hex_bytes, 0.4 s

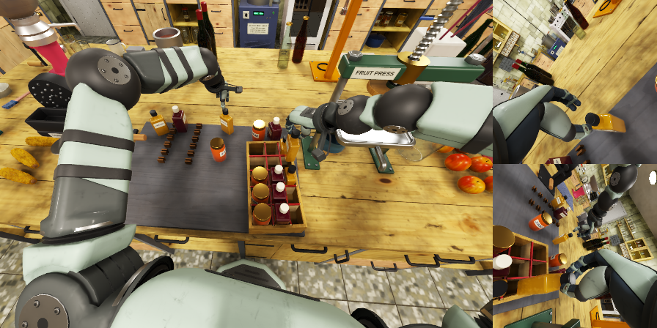R 143 383 370, 9 96 28, -70 -14 70, 17, tips 12 23 105, 20 53 106, 5 53 105, -9 37 47. L -85 450 592, 0 100 0, -7 0 -100, 36, tips 13 -15 104, 20 -63 106, 6 -64 105, -8 -34 55. Base. Head 13 56. Camera 621, 0 83 56, 100 0 0

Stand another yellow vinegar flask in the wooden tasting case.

83C7E78CB806847807F8C8008008008008008008008008008008008007FC7FC9258008008008D5800800800800800800800800800800800800800800800800800
